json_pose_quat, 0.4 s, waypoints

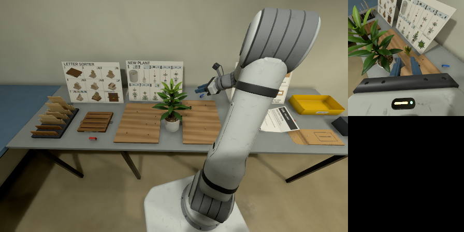R 558 -166 258, 59 53 -61, 67 -74 0, 25. Base. Camera -1 129 739, 63 -17 -75, -26 -97 0
{"arm": {"position": [0.558, -0.166, 0.258], "rotation": [0.157, -0.836, -0.323, -0.415], "gripper": 0.025}, "base": [0.000, 0.000, 0.000]}

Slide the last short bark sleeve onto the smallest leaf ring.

{"arm": {"position": [0.610, -0.201, 0.107], "rotation": [0.143, -0.848, -0.308, -0.405]}}
